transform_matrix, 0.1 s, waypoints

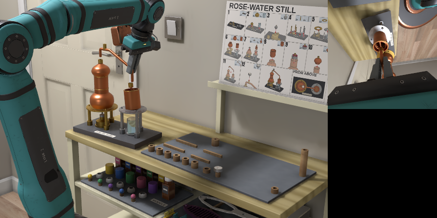R 424 183 254, -8 33 -94, -97 -26 0, 8. Camera -443 -1133 598, 58 76 -29, 80 -61 0
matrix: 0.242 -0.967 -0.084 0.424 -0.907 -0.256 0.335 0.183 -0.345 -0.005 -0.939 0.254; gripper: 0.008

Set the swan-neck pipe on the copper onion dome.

matrix: 0.240 -0.967 -0.084 0.422 -0.907 -0.255 0.337 0.183 -0.347 -0.004 -0.938 0.244; gripper: 0.000
